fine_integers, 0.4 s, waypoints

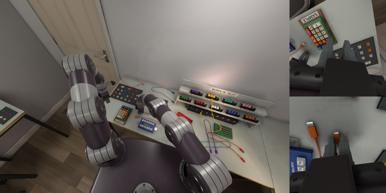R 456 160 13, -2 6 -100, 97 26 0, 11. L 402 407 210, -2 2 -100, 69 72 1, 23. Base. Camera 13 19 901, 57 13 -81, 22 -97 0
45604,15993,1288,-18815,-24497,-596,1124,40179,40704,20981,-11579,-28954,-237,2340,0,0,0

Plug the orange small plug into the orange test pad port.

45636,15968,2170,-18809,-24484,-629,11,40226,40550,20951,-11577,-28952,-240,2340,5,-5,2
